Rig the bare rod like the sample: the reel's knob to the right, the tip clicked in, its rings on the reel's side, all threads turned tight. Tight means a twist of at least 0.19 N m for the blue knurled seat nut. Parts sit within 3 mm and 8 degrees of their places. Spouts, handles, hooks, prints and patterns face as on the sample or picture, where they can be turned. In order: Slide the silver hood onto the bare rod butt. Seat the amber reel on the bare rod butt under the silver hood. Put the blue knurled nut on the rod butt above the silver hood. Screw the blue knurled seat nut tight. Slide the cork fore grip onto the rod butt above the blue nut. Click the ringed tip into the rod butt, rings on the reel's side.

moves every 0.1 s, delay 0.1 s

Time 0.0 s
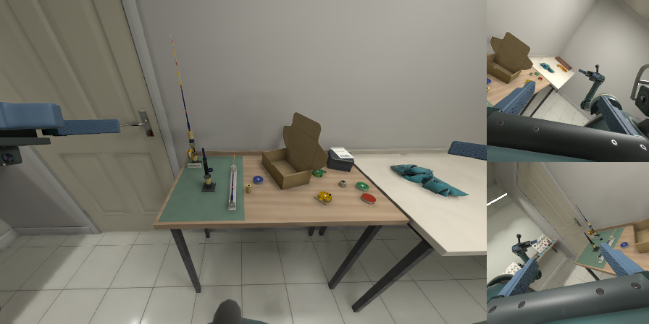C534 R571527295421507561558543570110e616595238 L454522298596508527528459413110e387589266 E496533

hold
B503498497
B510493488
B520486477
B529479466
B537473456
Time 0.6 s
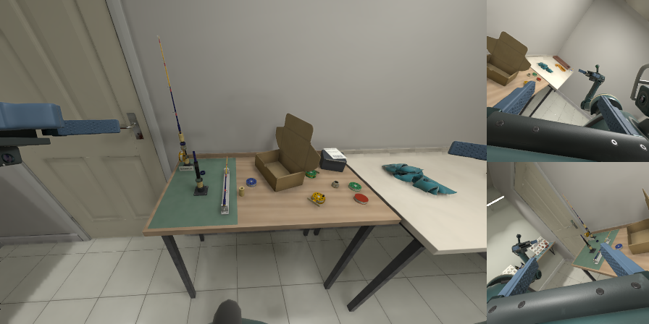C533 R571527295421507561558543570110e615595238 L454522298596508527528459413110e386589263 E496533

B542468448
B546465443
B549463441
B549463441
B547464443
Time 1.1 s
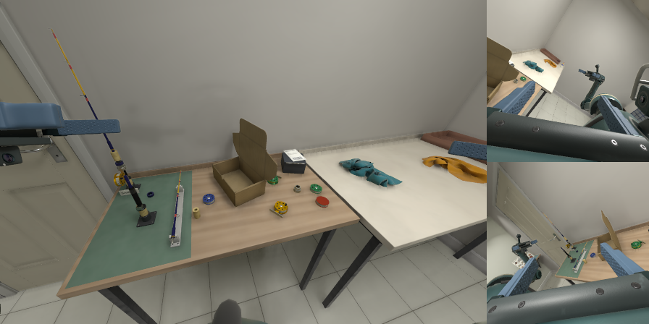C534 R571527295421507561558543570110e614595237 L455522298596508527528459413110e385589260 E496533

B543467448
B537472455
B529478464
B521485474
B512492485
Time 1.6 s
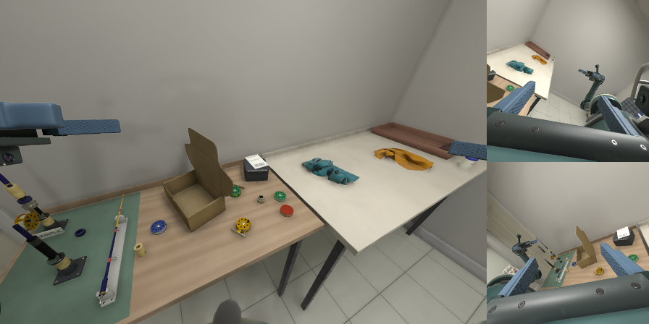C534 R571527295421507561558543570110e615595237 L454522298596508527528459413110e386589263 E496534

hold
hold
hold
hold
hold
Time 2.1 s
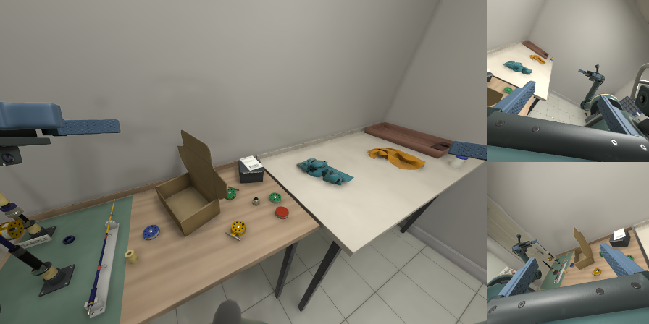C533 R571527295421507561558543570110e616595238 L454522298596508527528459413110e387589266 E496533

hold
hold
L507502504498499502497
L515505508496497505490
L528511516494493509500
L538518523492490513482e494472517
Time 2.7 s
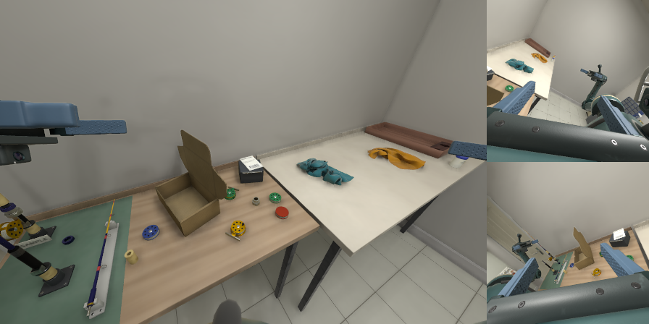C534 R571527295421507561558543570110e616595238 L458523300595512529531458415110e386586267 E496533

L544525529491489514500e501471525
L545530532491487514473e512473532
L543535534492486515500
L540538535493485515482
L537541535495485514500
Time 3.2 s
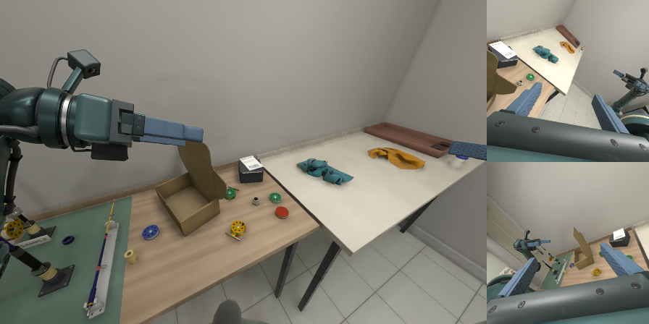C534 R571527295421507561558543570110e616595238 L480536315581540544558458431084e389573281 E496533

L534543534496485514491
L531546534496485514500
L528548534497485514492
L525550534497486514500
L522551533497487514492
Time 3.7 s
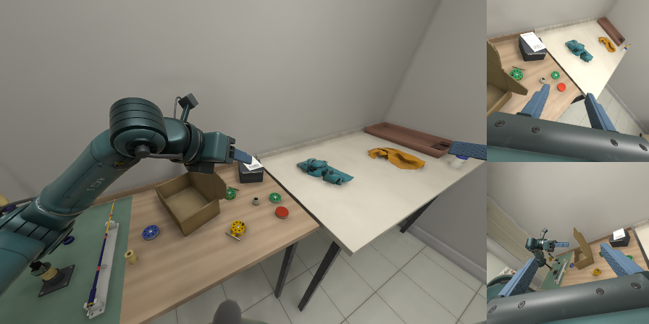C534 R571527295421507561558543570110e616595238 L498559333554561558584471453059e407569295 E496533

L520552532497488513500
L517554531497489511500
L514555530496490510500
L512556529496491509500
L511557528496493508500
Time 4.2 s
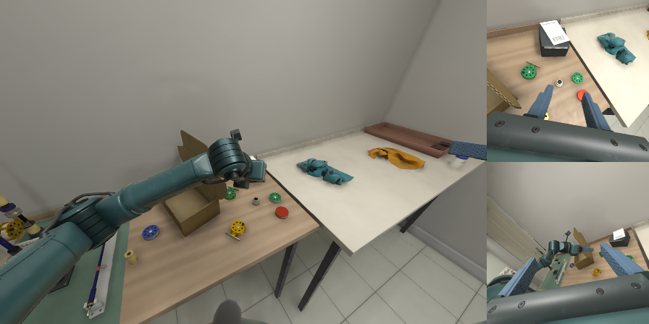C534 R571527295421507561558543570110e616595238 L508587350525573563596489474051e425573300 E496533

L508557527496494507500
L505554524497495505500
L504549521498496503500e518503500
L502535515499497502500e512499501
L501521509499499501500
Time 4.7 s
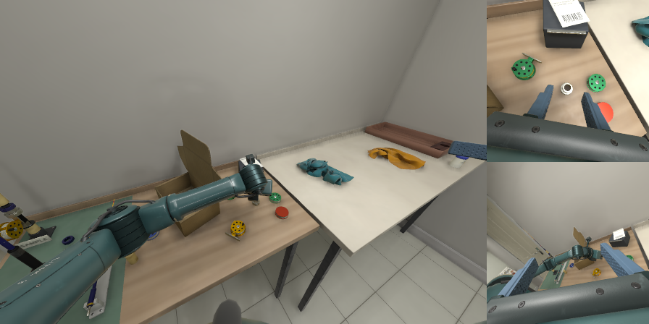C534 R571527295421507561558543570110e616595238 L512615364510579560599499484051e438577300 E496533

L501510503
hold
hold
L501506500
L503512502
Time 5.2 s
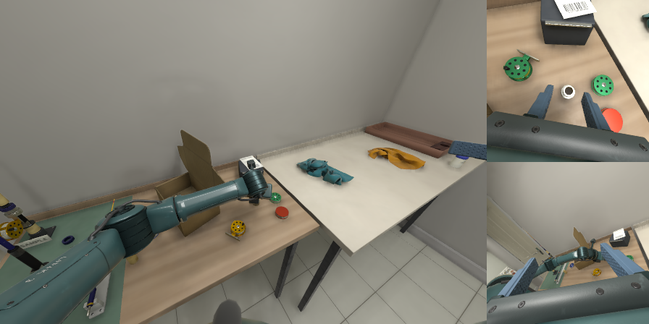C534 R571527295421507561558543570110e616595238 L513621366509580560599500485051e440578300 E496533

L504517504
L503518505e508500500
L501517506500499500500e507495502
L501515507e507497501
L501512506
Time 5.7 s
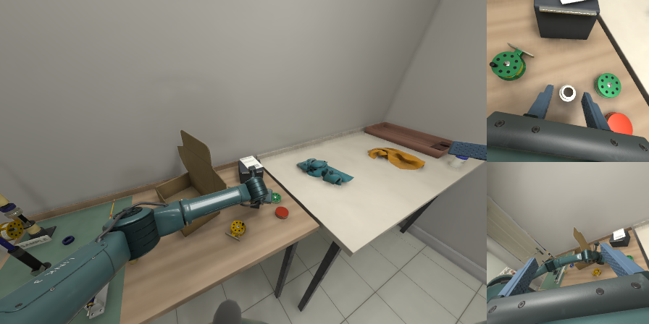C534 R571527295421507561558543570110e616595238 L514629368508580560599500486051e444579299 E496533

L500509504
L500505502
hold
hold
L500499500500500500475
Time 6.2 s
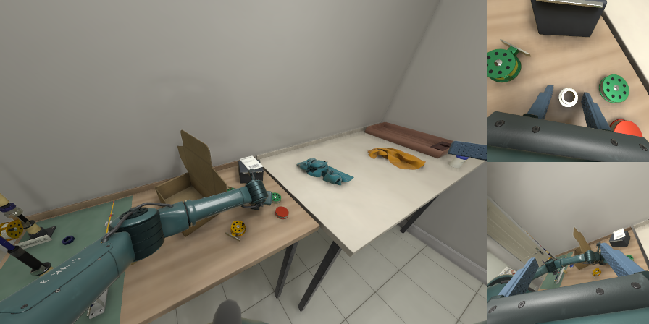C534 R571527295421507561558543570110e616595238 L514633370508580560599500486051e446579299 E496533

hold
hold
hold
hold
hold
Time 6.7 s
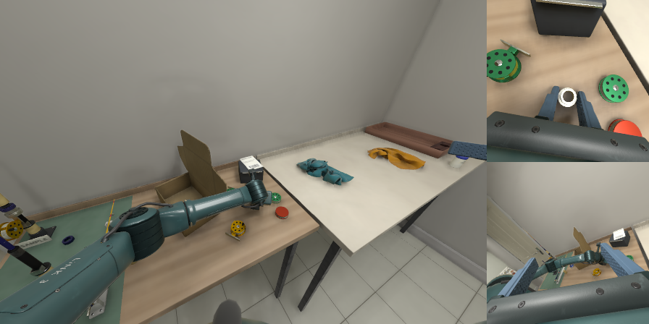C534 R571527295421507561558543570110e616595238 L514633370508580559599500486031e446579299 E496533

L500500500500500500493
L500500500500500500504
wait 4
L500493499500501500500
L500484497500502500500
L500475486500506500500
L500470471500511500500
L499466456500515500500
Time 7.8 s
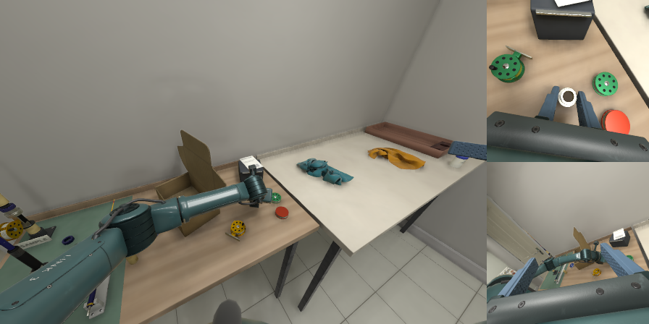C534 R571527295421507561558543570110e616595238 L514625366512580559598500480031e442577300 E496533

L499467445499517500500
L498470442499517500500
L498475446500516500500
L499482460500513500500
L500489475499508500500
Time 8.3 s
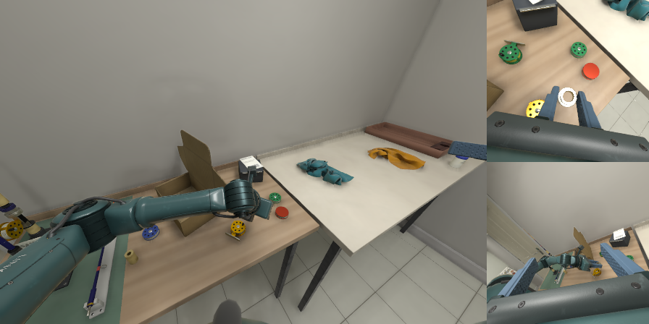C534 R571527295421507561558543570110e616595238 L513609338529579554588500452031e423574299 E496533

L500495489499504501500
L500499496
hold
hold
hold
B499503503
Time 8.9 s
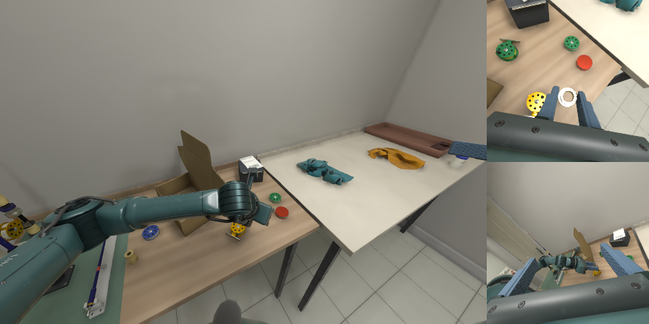C534 R571527295421507561558543570110e616595238 L513608334531580551585501447031e421573299 E496533

B498507507
B497513512
B496517516
B495522521
B494526525
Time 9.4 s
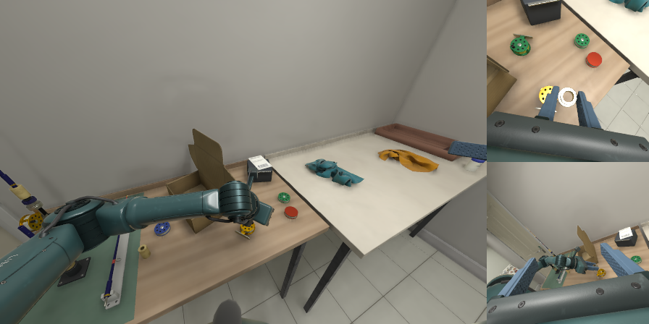C534 R571527295421507561558543570110e617595237 L513608334531580551585501447031e422573300 E496534

B493530529
B492532531
B491534533
L500500500 B491536535
B490537536
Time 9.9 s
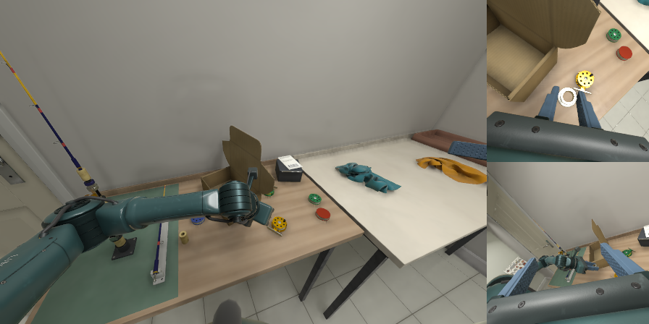C534 R571527295421507561558543570110e618595237 L513608334531580551585500447031e424573301 E496534

B490537536
B491536535
B492534534
B492532532
B492530529
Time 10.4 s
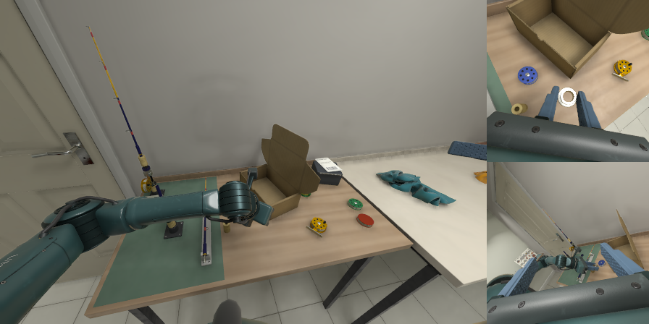C534 R571527295421507561558543570110e618595237 L513608334531580551585500447031e424573300 E496533

B493527526
B495523522
B496518518
B497514513
B498509509
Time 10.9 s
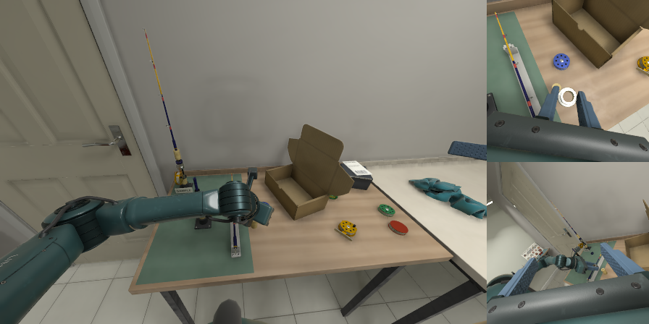C534 R571527295421507561558543570110e617595237 L513608334531580551585500447031e422573300 E496533

hold
hold
hold
hold
hold
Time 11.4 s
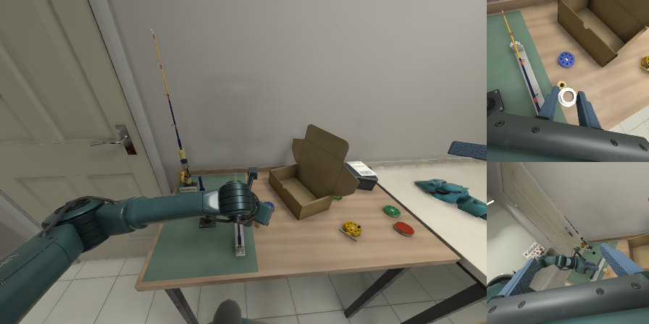C534 R571527295421507561558543570110e616595238 L513608334531580551585501447031e421573299 E496533

E494504
E475515
E454527
E445532
E458525
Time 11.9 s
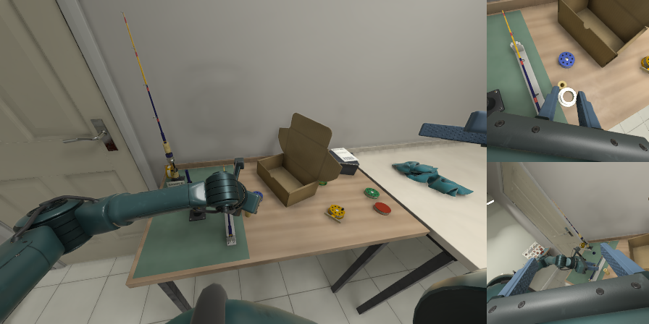C537 R563525303415507552549543576110e614593252 L500606335525580555591500458031e413571290 E489537

hold
hold
hold
hold
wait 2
R499504503503500497500
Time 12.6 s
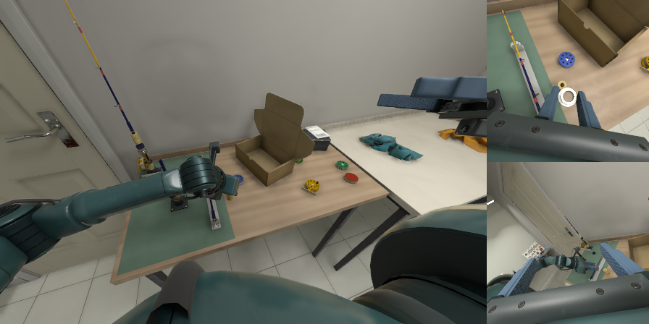C541 R554524311409507542540543581110e610592265 L488605335519580557595500468031e407570280 E483541

R497510507506500492493
R495519514511500486500
R493529520516499480491
R494536525519498476500
R496540526519497474495
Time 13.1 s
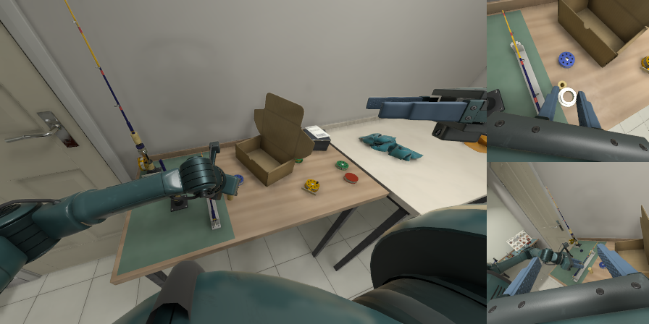C541 R552532316412518543546521586098e610592266 L488605335519580557595501468031e407570280 E483541

R498542526519496473500
R500543525519495473495
R502542525519494472500e503498495
R504542524518493472494e505495495
R506542522517491472500
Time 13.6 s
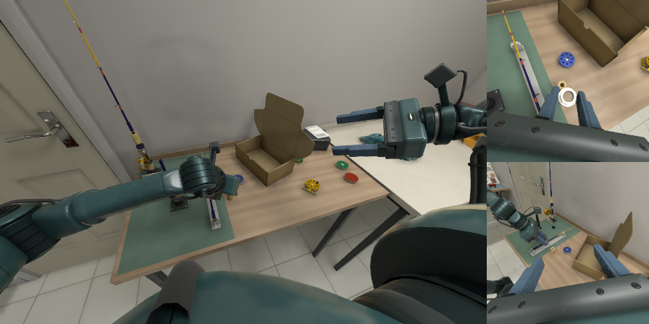C541 R551555330423544547535468588088e610592264 L488605335519580557595501468031e407570280 E483541

R507541521516490472495
R508540521515490471500
R509540520514490471496
R510539519512489471500
R510538518510489470500
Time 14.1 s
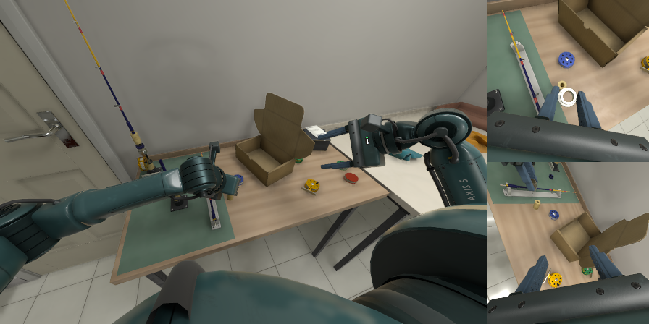C541 R555577342444566550493436576073e613589263 L488604335519580557595500468031e407569280 E483541

R511537516508488470500
R512536515507488470500
R512535514504488469500
R511534513501488469500
R512532511498487471500e504470527
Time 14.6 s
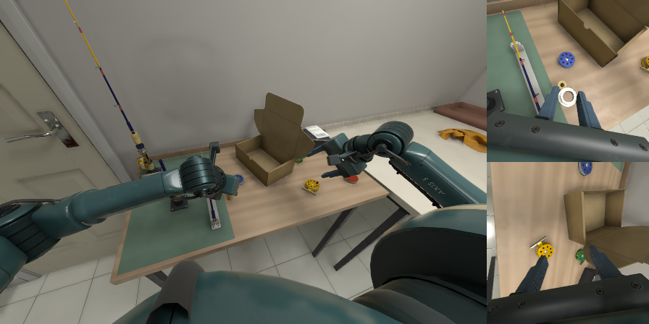C541 R562598350476583551441446560073e620576267 L488604335519580557595501468031e406569280 E483541

R512531509495487472500e493492528
R510530507491487475500
R508528505488487478500
R505522503490490485500
R502514501493494491500
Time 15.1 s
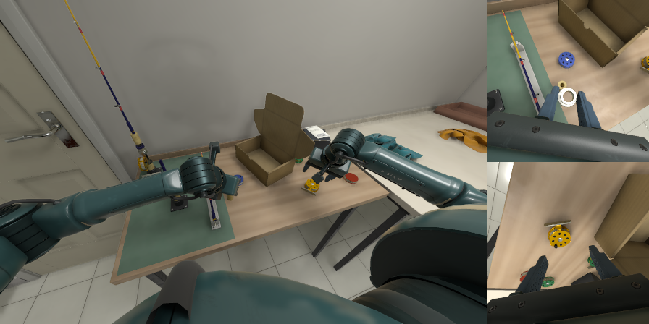C541 R568614355509592538411490544073e616572282 L488605335519580557595501468031e407570280 E483541

R501507500496497496500
hold
hold
hold
R501504501500501500500
R502509503500503500500
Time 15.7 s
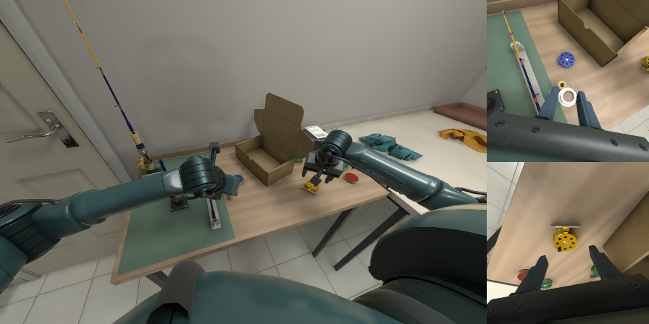C541 R569618355514594532408500539073e614575285 L488605335519580557595500468031e407570280 E483541

R504515504500504501500
R504517505500504501500
R504517504
R502515504
R501515503
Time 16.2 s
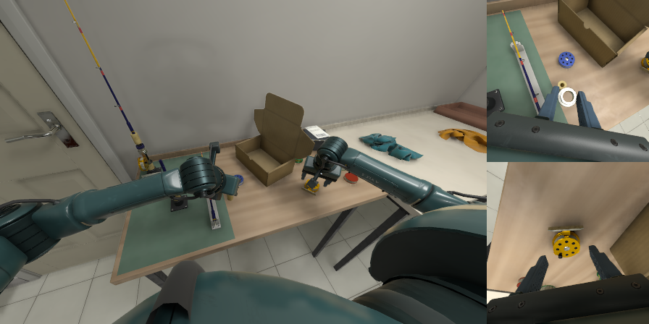C541 R571625357515594531410500544073e612577284 L488605335519580557595500468031e407570280 E483541

R501514503
R501510503
R500506502
R500503501
hold
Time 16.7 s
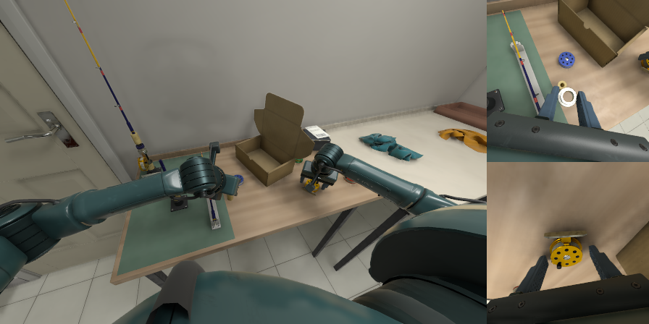C541 R572632359515594531410500544073e611580284 L488605335519580557595500468031e407570280 E483541

hold
R500500499500500500469
hold
R500500500
hold
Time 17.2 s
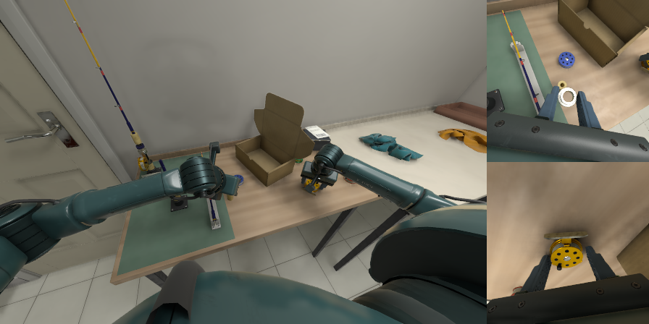C541 R572632359515594531410500544057e611580284 L488605335519580557595500468031e407570280 E483541

hold
hold
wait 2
R500494500 L498499500
R499488498499502502500 L496497500500499500500
R493485492496507507500 L493494499
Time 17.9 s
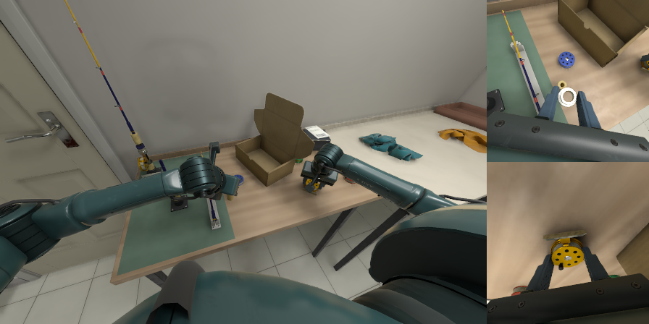C541 R572631358515594531410500544051e611579284 L488605335519580557595500468031e406570280 E483541

R485486485493511512500e499503499 L490492498500498500500
R475489477490516516500e496509498 L485489498500498500500
R468493470487519519500e494512498 L482486498500497500500
R463495468484520519500e490515499 L478484497500497500500
R461495469483520518500e486518501 L476483495500497500500
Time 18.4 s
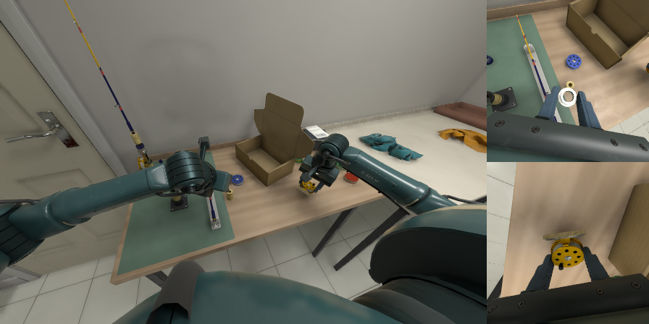C541 R561625349498599516425488565051e610581284 L481599334517580558596501472031e402567278 E483541

R458494471482520516500e484518503 L474481495500496500500
R456494472480520515500e487512506 L474481494500496500500
R455492474479520515500e486511507 L474481494500496500500
R454492475478519514500e482515505 L474482493500496500500
R452491477477518512500e482512508 L474482492499496500500
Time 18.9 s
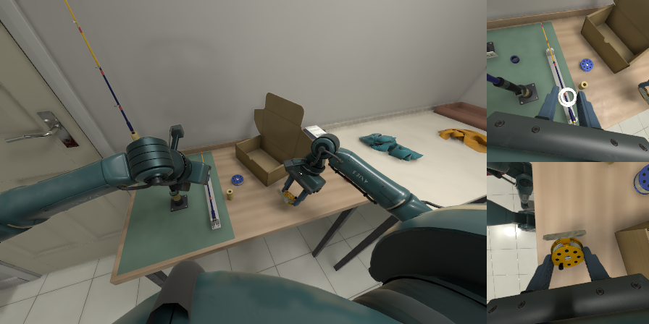C541 R538622334469594489459497591051e603589286 L467590331513580559598500478031e392562273 E483541

R451490479476518511500e480512509 L474482492499496500500
R450489481475517510500 L474483492500496500500
R448488482474516509500 L474483492500496500500
R447486484473515507500 L474483492500495500500
R447485486472514507500 L476484492500496500500
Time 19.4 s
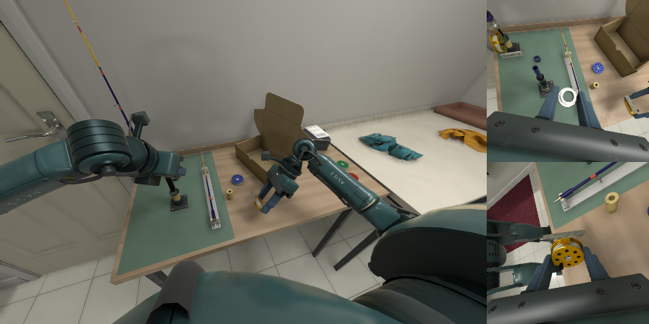C541 R511616323443574465487534593051e590598290 L453580327508580559599500486031e383556265 E483541

R446484489472512506500e460517503 L478486492500496500500
R445484491471511505500e456516502 L479488493500496500500
R444483494470509505500 L483492497
R444483497470508504500 L489495500500498500500
R445483499471506503500 L493498502
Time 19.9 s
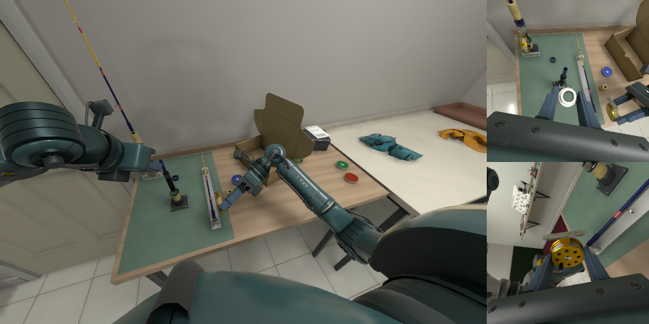C541 R481608318427542447499577563051e568606293 L442573324504580560600500492031e376553257 E483541

R448484502472505503500 L496499503500499500500
R454487504475503503500 L498500503
R462491505479502502500 L500501503
R474495504486501501500
R485499503492501501500 L500500501500499500500
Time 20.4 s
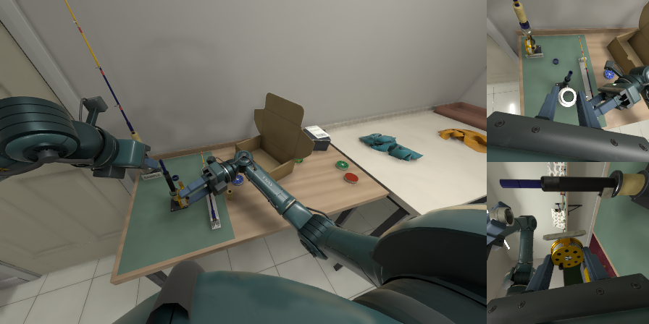C541 R455601319421510440498598519051e545606295 L440573325503580560600500494031e376553256 E483541

R494501502496501500500 L500500501
hold
R500500501500500500500
hold
hold
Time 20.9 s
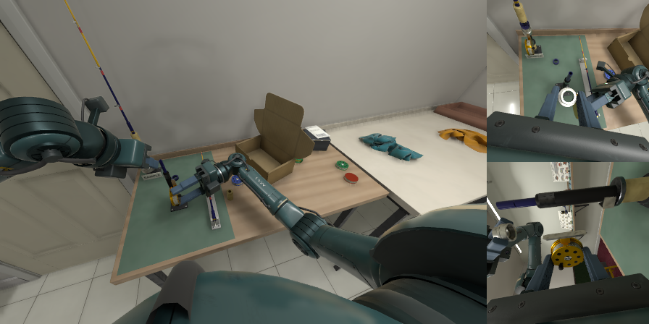C541 R451601320420505440497599511051e542605295 L440573326503580560600500495031e376553257 E483541

hold
R498501502
R495501504
R491502507
R489503508
R490503507
